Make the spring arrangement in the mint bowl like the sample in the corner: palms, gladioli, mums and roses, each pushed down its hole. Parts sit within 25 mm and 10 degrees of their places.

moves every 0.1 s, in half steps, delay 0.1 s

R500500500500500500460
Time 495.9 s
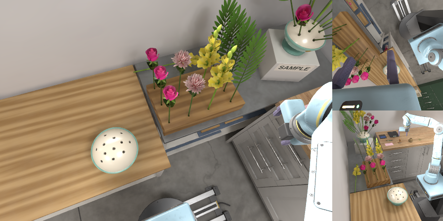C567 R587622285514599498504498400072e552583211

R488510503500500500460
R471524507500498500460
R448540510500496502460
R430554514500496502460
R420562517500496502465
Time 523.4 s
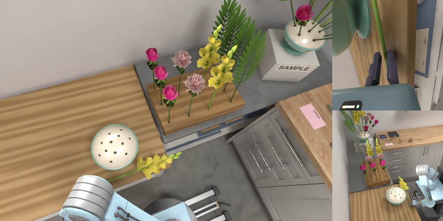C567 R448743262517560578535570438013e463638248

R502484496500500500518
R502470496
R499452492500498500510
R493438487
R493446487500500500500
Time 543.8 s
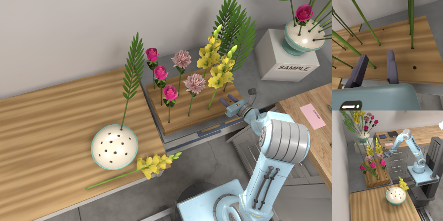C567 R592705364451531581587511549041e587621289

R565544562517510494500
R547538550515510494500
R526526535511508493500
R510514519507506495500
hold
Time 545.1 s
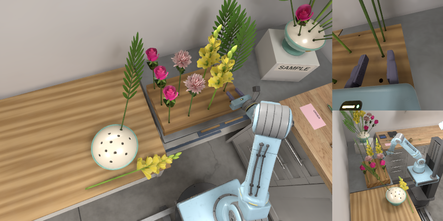C567 R602713376459524588591501542041e589632303

hold
R488504519
R474510537
R464514550
R462514550
R463510538
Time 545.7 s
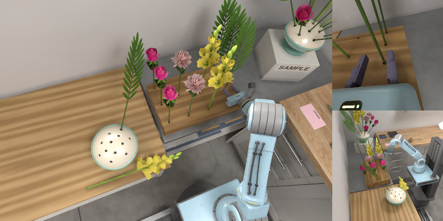C567 R596715384458524588591501542041e584636307

R467506520498500500500
R483502508
hold
R500500500
R500498498500500500466
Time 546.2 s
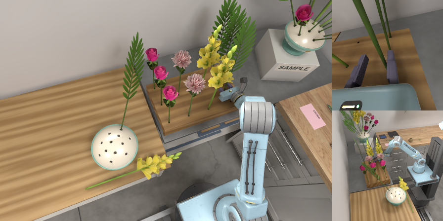C567 R591716389459525588591502542041e581637308

hold
hold
hold
hold
hold
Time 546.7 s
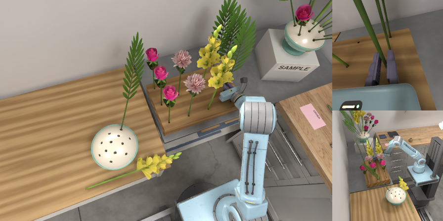C567 R591716388459525588591502542005e581637307

hold
hold
R498476504
R497448510
R497426512
R497424512
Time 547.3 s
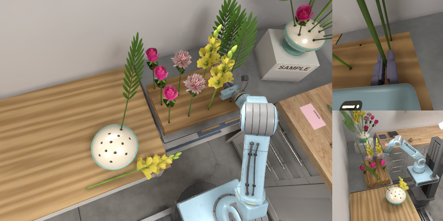C567 R591709389459525588591501542005e581632302

R498434502500498502500
R502450486499498506500
R509456461501496512500
R509452437500494516500
R508448416500492518500
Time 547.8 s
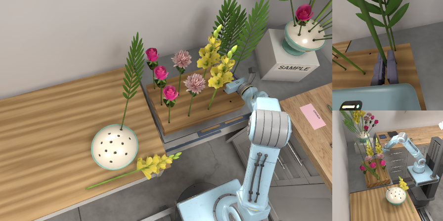C567 R591693385455522587589507544005e585622291

R499448407500490518500
R489450402500488518500
R475452399500486516500
R459458401499484512500
R446464407497482508500
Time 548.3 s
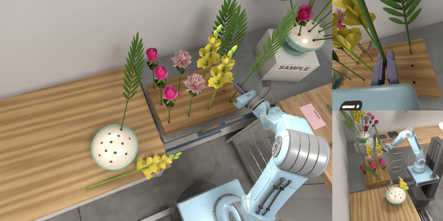C567 R588680359444514581582521553005e591610269

R431470416498482504500
R420474422496482502500
R409482431496480498500
R404488441496482496500
R397492450497482494500
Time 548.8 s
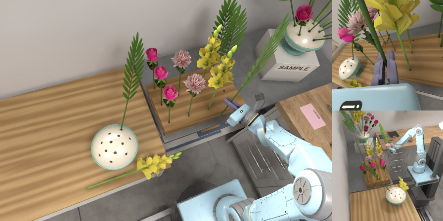C567 R568673338431516570572523565005e593604246

R394496458497482492500
R393500466497484492500
R391502469497486492500
R390502473499486492500
R392504477499486492500
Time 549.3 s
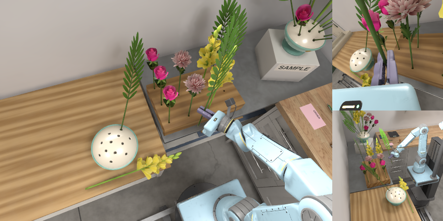C567 R539672328423523559563520575005e592604241

R389506481497488492500
R389508483497490492500
R389510485497490492500
R389508487497490494500
R389508489497490494500
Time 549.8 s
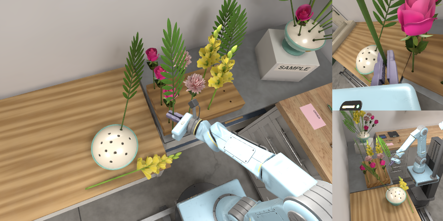C567 R512674323419530551557518580005e585604245

R390510489497492494500
R390510491497494494500
R390510491497494494500
R390510491496496496500
R390510491496498498500
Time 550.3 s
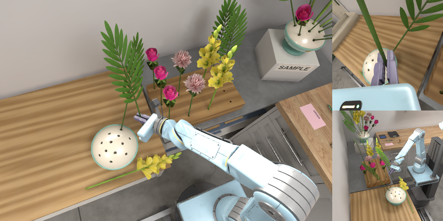C567 R479677320418538543552517584005e567609255

R390510491494498497500
R390510491494500497500
R392508492494502499500
R398508492494504499500
R418508497494504501500
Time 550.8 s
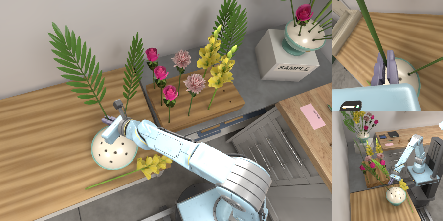C567 R452680317419542541552520583005e551616258

R442508497494502503500
R472504501
hold
R502498502
hold
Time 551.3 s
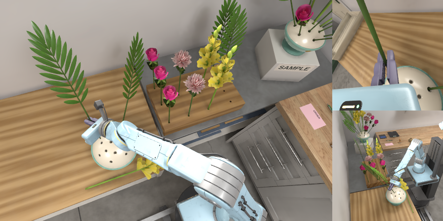C567 R438681316419543540553525581005e542622259

hold
hold
R505506509
R510514517
R513520528498498500500
R515520530
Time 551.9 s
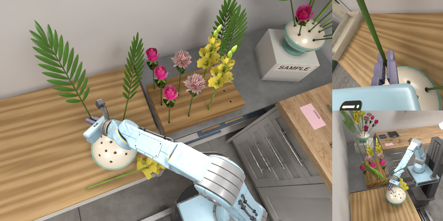C567 R439683318419542541553524581005e542622260

R516520532498498500500
R513520524500496502500
R512520517
R509518507
R504514500
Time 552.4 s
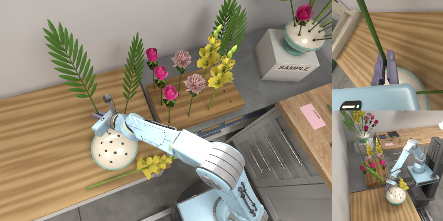C567 R443688325418542538551526582005e544624269

R502514496
R503516492
R505518491
R505526489
R506534485498500500500
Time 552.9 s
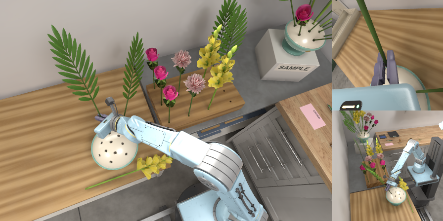C567 R444693324418542538551526582005e542625267

R506540485496500498500
R507540489493500495500
R505538491489500495500
R503528494489500495500
R502516498
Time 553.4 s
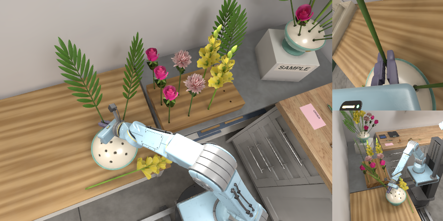C567 R446703321419547535552529580005e540627269

hold
R500506498
hold
hold
R500504500498500500507
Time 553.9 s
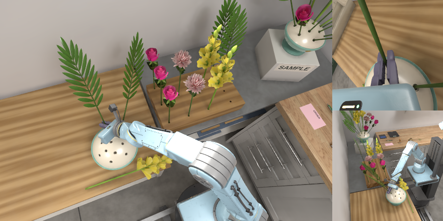C567 R446704321420548535552530580005e540627270

R502504500498500500516
R504504504
R505502511502500500519
R507504513
R509504511500500500512
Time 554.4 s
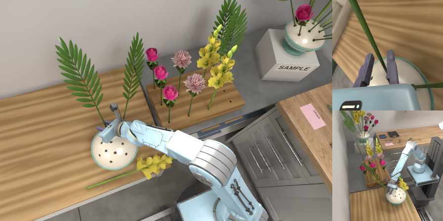C567 R447705322420549534552530580031e540627271

R509504511
R507504511
hold
hold
hold
R519488492
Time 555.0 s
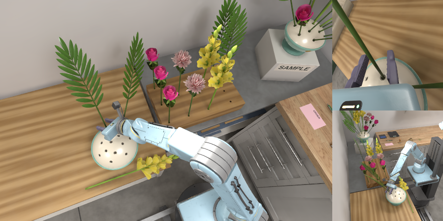C567 R448706324420549534552531580041e541628273

R542476483
R564470483504500498500
R576476489510502499500
R591480492514502500500
R603480496516502500500
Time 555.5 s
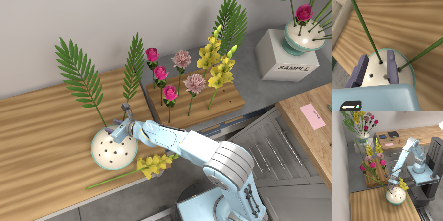C567 R463700321420547537553526581041e552618265

R611482501516502500500
R612486503516502500500
R610488505514502500500
R610488509514504502500
R612488509514502502500
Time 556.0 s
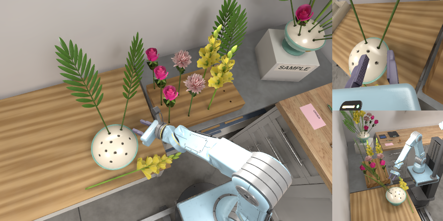C567 R493696321421541545554515583041e567610259

R611490513512502501500
R611492517510502501500
R609494519510502501500
R608496523508504501500
R607498528506504503500
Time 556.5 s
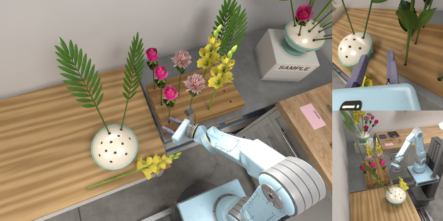C567 R520693325421535550556507583041e577608257

R607498532506502503500
R606500538506502503500
R602504544504502502500
R599508550502502502500
R594508555500502502500
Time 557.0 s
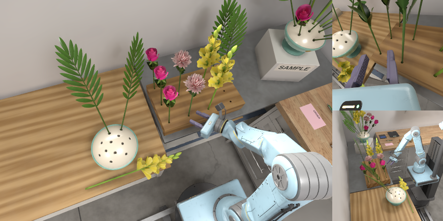C567 R551693335421530554558504582041e586609266

R592510561500504504500
R587514568
R582518576498504502500
R575520581496504502500
R569520582496504502500
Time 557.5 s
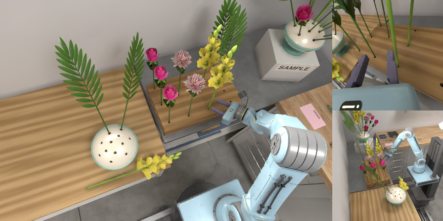C567 R575697353422529556560507580041e592618285

R564522588496504500500
R558524591496504500500
R552526595496504498500
R547526596498506498500
R541528597498506496500
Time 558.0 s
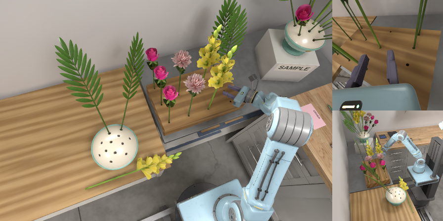C567 R590702375424531557562510578041e598628299

R534526592498506496500
R518522575500506496500
R506516553502506496500
R501508528
hold
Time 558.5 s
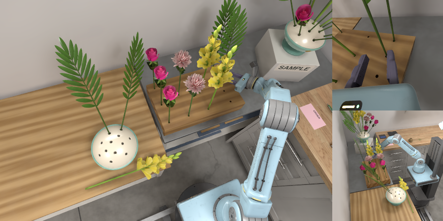C567 R597709398428534560566508575041e601642312

R500498500
hold
R496502502
R481508510
R461514522
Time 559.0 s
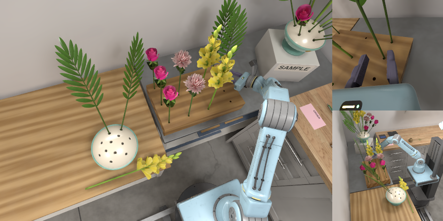C567 R597709398428534561566507574041e600642312

R444520528502500500500
R442522530
R452518519
R463510506
R480502498500502502500
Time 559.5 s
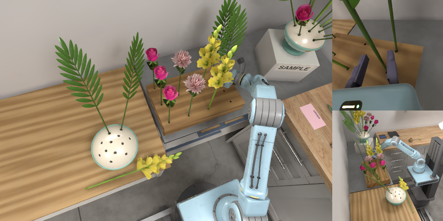C567 R584714404428533561566507575041e593646315

hold
R500500500500500500500
R500500500500498500467
hold
R502502500500500500500
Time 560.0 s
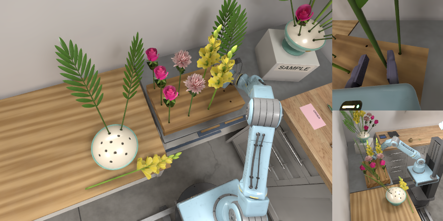C567 R582714404428533561566507574040e593646315

hold
R500500500
hold
hold
hold
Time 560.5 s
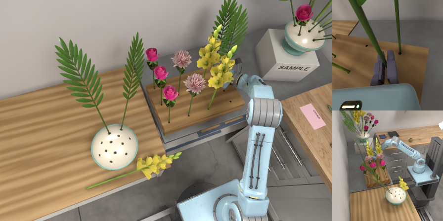C567 R582714404428533561566507574006e593646315

R500476504
R497448508
R495422511
R494408513
R499402506500498498500
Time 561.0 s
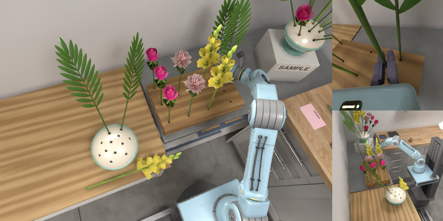C567 R581702406428533561566508574006e592642312

R503400494500494496500
R503394488500494496500
R502388484500494496500
R498386482500494496500
R496386481502494496500
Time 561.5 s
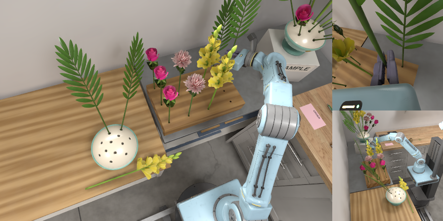C567 R581670403426535557563505578005e593629300

R490386481502494496500
R486386478502494498500
R479390475502494498500
R475390475502492498500
R465390472502490496500
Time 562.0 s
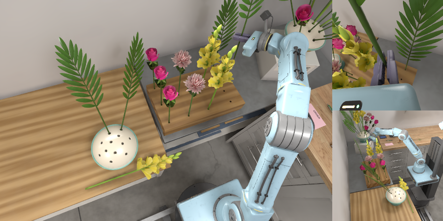C567 R577639397423536553558502582005e593622292

R459396471502492496500
R446404466504490498500
R434412462504488498500
R424426459504488498500
R414442456504488496500
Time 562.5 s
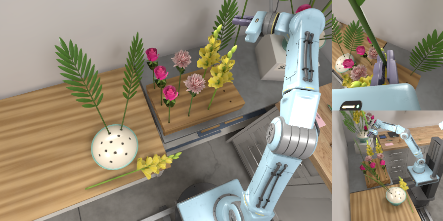C567 R561615387419537547549498587005e590619286

R407460453504488496500
R401476452502488498500
R395492450502488498500
R395506448502490496500
R397518448502490496500
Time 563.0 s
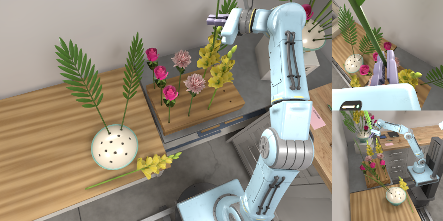C567 R537609375416537540541494591005e583615279

R399526448502490498500
R403534449500490498500
R402540444500490496500
R405546447500492496500
R409550447500492496500
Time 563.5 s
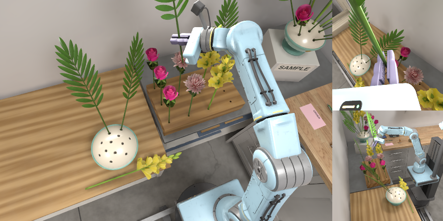C567 R508619360414540532532492595005e574611266

R412552446498492496500e471498472
R412556446498494496500
R412558444498494496500
R418558444498494496500
R418560442498494496500
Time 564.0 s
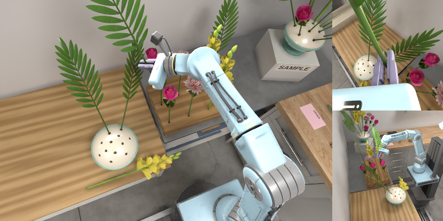C567 R484634345414543526525492596005e567611260

R416562440498494496500
R421562438497494494500
R423562439497494494500
R425562437498494496500
R425566435497494494500
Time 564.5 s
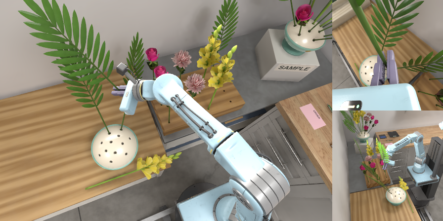C567 R462651328415548521520493598005e559613257

R427564433497496494500
R429562431497496494500
R432562428495496493500
R432562426495496491500
R436558426495496491500
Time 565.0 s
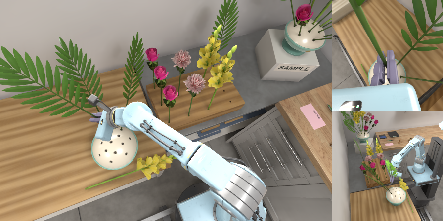C567 R445667311417554516516495599005e550616254

R442554429497496492500
R456542445497496494500
R468530460496496496500
R484516482
R494506495
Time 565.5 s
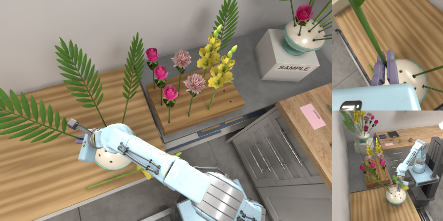C567 R433679296420559511512498599005e539621250

hold
hold
R493510511500500498500
R483520522
R476528529500502498500
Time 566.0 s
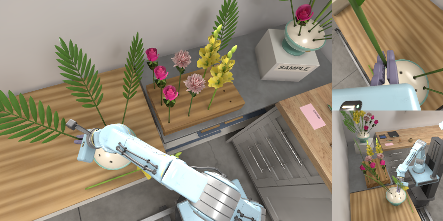C567 R431681298421560511512497599005e536623251

R476528529
R481526524502502500500
R490524517
R501520508
R506518503
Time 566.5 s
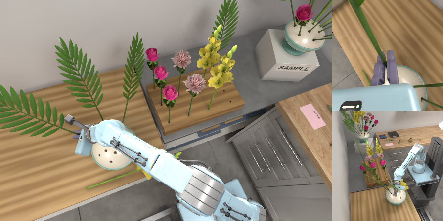C567 R427688304421560513514497599005e531628255

R508516499
R510516497
R514524500
R516534500500500498500
R514540498500500496500
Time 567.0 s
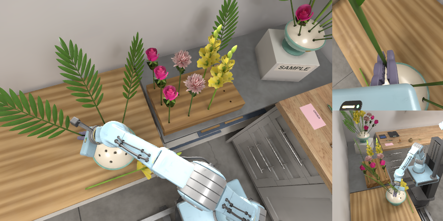C567 R430694304422561513514496599005e533628258

R512542499499500492500
R508538499497500488500
R506530499499500488500
R504516498501500492500
R502510500
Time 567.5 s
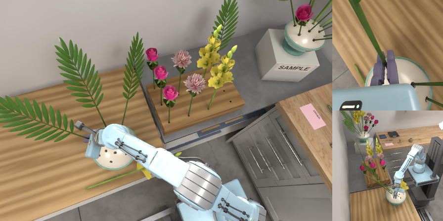C567 R432702303427567513513495599006e530630257

hold
hold
R500504502500500500507
R500502502500500500516
R501502508
R503500512500500500519
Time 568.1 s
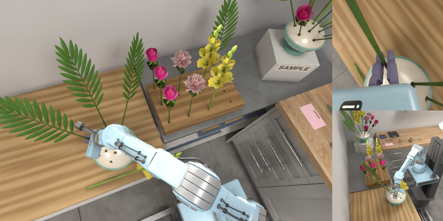C567 R432703303427567513513495599012e530630257

R502500516
R502498514500500500512
R502498514
R501498512
hold
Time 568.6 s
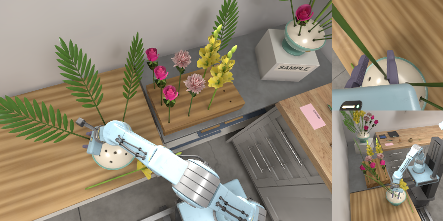C567 R433703308427567513513495599041e529631259

hold
hold
R518484498
R537468494
R553466498500502502500
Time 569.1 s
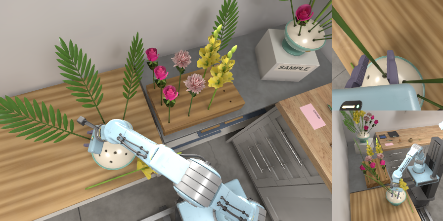C567 R437699307427567513513495599041e533628258

R558476505498504502500
R577482513498506502500
R597484517500508504500e567458498
R604488520500506504500
R604490520500506504500
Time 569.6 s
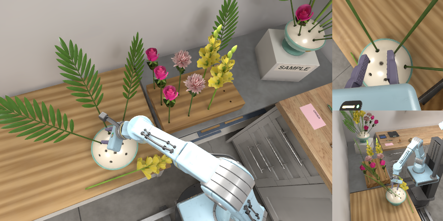C567 R456694310426565516518496598041e545619258

R606490520499506506500
R608490521501506506500
R608492521501506506500
R608494521501506506500
R608494523501506506500
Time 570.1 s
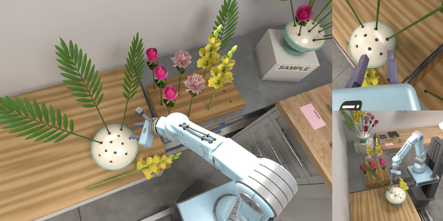C567 R488692316423560521524497597041e567610256

R604494522503506506500
R606494522503508506500
R606494522505508507500
R608496527505508509500
R605498528505508509500
